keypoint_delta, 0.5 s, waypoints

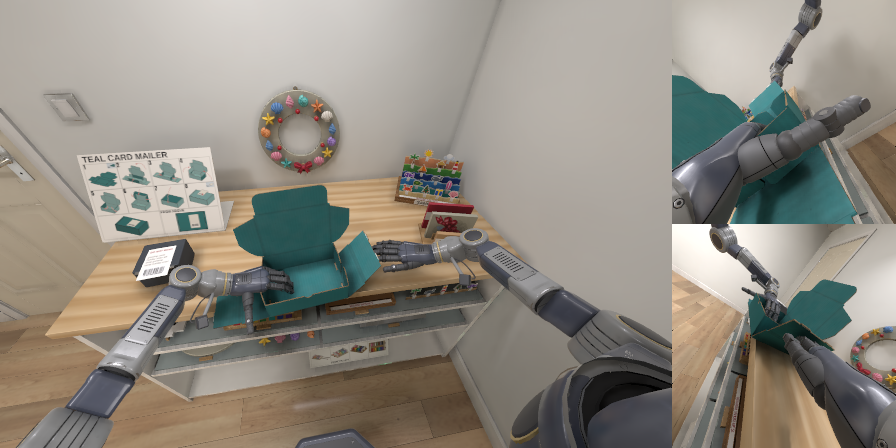R 176 591 434, -42 91 6, -90 -42 14, 29, tips 55 104 75, 27 143 97, 4 153 102, -18 145 97, -40 122 85. L -175 617 369, 44 88 16, -86 47 -21, 61, tips 123 -19 41, 22 -95 125, 10 -95 125, -13 -91 122, -31 -87 110. Base. Camera 1430, 0 67 74, 100 0 0

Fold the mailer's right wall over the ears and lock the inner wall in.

R446466529504501482496498454t500500500i500500500m500501500r500500500l500500501 L503509503499500494492507493t500500500i499500500m501508501r501500500l500499500 B500500500
